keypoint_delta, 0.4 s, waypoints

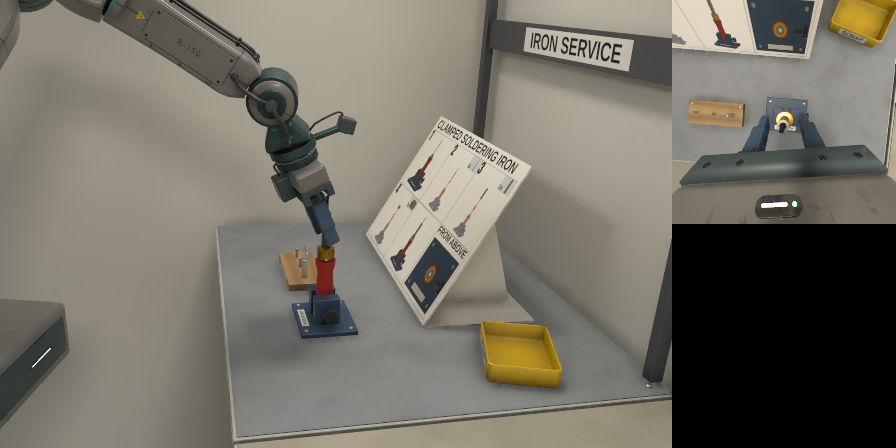R -6 348 949, 35 93 14, 35 1 -94, 42. Camera 504, 1 33 94, 100 -3 0

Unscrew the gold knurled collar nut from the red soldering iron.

R499528500501499500501499500
